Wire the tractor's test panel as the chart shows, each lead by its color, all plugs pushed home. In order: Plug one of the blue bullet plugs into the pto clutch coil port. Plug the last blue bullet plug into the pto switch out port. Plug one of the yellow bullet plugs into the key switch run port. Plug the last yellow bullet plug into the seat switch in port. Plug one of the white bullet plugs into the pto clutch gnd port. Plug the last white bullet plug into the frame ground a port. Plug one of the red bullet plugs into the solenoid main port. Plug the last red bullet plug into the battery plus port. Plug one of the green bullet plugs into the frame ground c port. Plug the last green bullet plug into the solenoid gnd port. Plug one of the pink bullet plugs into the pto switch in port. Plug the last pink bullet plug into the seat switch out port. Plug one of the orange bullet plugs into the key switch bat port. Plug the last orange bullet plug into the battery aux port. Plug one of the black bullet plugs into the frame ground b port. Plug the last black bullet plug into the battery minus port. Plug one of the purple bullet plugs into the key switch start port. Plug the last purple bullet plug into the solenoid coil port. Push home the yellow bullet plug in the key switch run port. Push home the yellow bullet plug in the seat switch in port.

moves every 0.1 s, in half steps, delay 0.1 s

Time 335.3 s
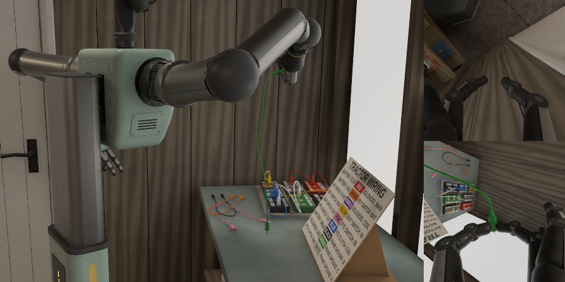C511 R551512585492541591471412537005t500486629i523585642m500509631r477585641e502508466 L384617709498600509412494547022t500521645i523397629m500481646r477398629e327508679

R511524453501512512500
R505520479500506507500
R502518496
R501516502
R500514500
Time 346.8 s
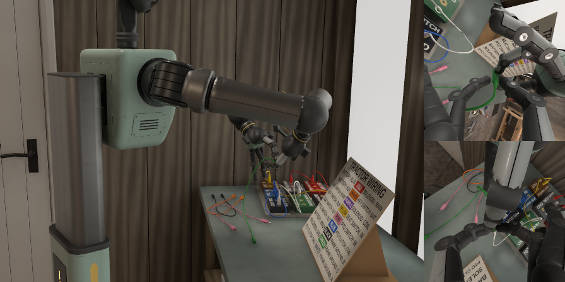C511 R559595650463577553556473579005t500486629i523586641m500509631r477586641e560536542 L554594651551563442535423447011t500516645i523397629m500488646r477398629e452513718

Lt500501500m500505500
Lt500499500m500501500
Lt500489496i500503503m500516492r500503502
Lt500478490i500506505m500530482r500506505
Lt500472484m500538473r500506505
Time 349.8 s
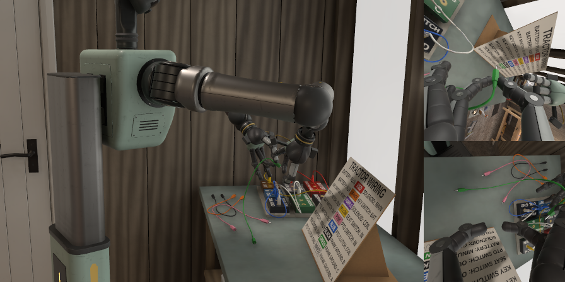C511 R555596607471589536488460591022t500479629i523602630m500519631r477602629e554527512 L554594651551563442535423447004t500513644i523422645m500491646r477423645e452513718

R462508431499448474500
R462508431497448475500
R463508433497448475500
R463510433497446478500
R463514433495446479500
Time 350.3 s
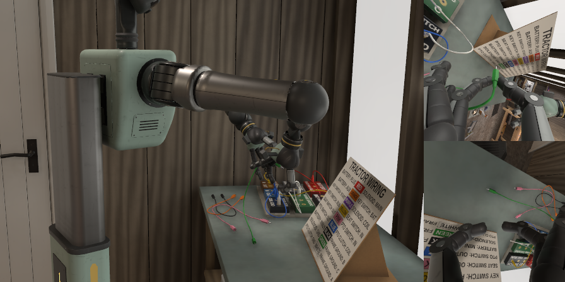C511 R547599590478595523443468576022t500479629i523602630m500519631r477602629e549524502 L554594650551563442535423447004t500513644i523422645m500491646r477423645e452513718

R463522433495446482500
R465532436493448483500
R469552446492448486500
R477568460494450487500
R485584479492454489500
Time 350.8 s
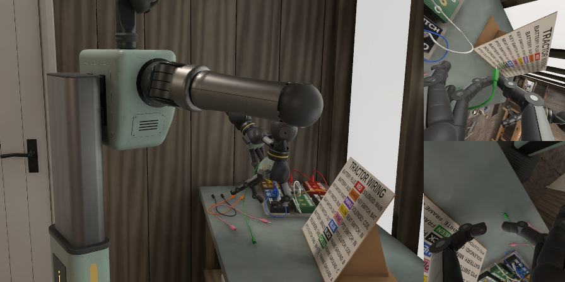C511 R539613573486599507408484535022t500479629i523602630m500519631r477602629e545526497 L554594650551563442535423447004t500513644i523422645m500491646r477423645e452513718

R491592494493460490500e521530537
R494578499495474493500i500500499
R497552500498488497500
R496526498i500501499
hold
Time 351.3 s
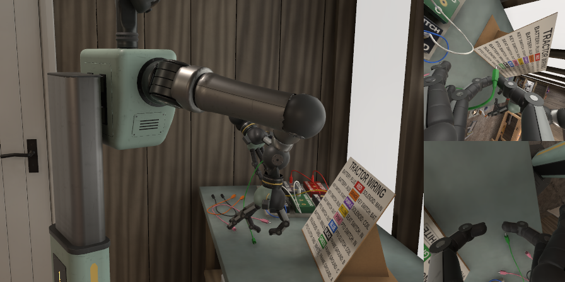C511 R539629573488599502403488519022t500479629i523602629m500519631r477602629e548532503 L554594651551563442535423447004t500513644i523422645m500491646r477423645e452513718

R497498500
hold
hold
hold
R497498502
R496498505
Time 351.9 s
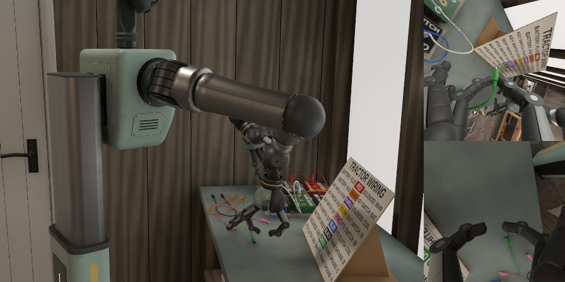C511 R539629573489599502403488520022t500479629i523603629m500519631r477602629e548532503 L554594650551563442535423447004t500513644i523422645m500491646r477423645e452513718

hold
R497498502
hold
hold
R493488522500496500500
R489476547500490500500
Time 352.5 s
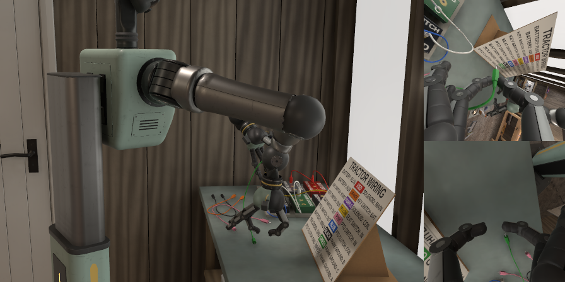C511 R539629573489599502403488519022t500479629i523603629m500519631r477602629e549533505 L554594650551563442535423447004t500513644i523422645m500491646r477423645e452513718

R486466571500484500500e538492576
R482466583500478500500e546472597
R484486582499476498500e542472605
R484510572500478500500e531476600
R490528541500488500500e517488566
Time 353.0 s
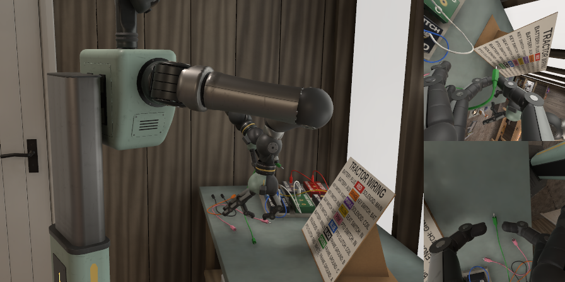C511 R535623593489599500401489502022t500479629i523603629m500519631r477602629e559528529 L554594651551563442535423447004t500513644i523422645m500491646r477423645e452513718

R496534512500496500500e506502530
R496524498
hold
R499498498502500499500
hold
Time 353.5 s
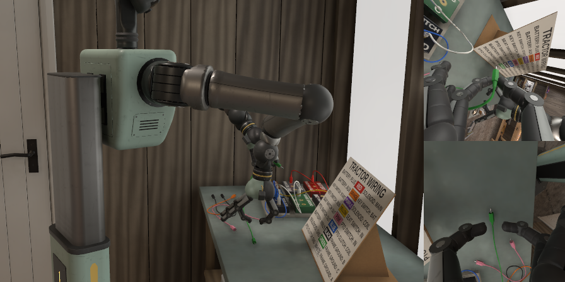C511 R535629597488599500401488498022t500479629i523603629m500519631r477602629e560528533 L554594650551563442535423447004t500513644i523422645m500491646r477423645e452513718

R498500501
R497512507
R498528511
R497542517
R497552519
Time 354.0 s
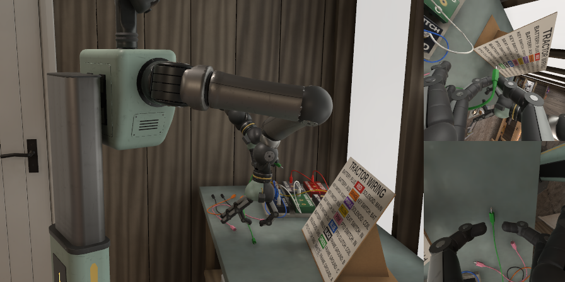C511 R535633598489599500401489498022t500479629i523603629m500519631r477602629e560532536 L554594651551563442535423447004t500513644i523422645m500491646r477423645e452513718

R497558517
R498558511
R498546504
R497530500
R497512500
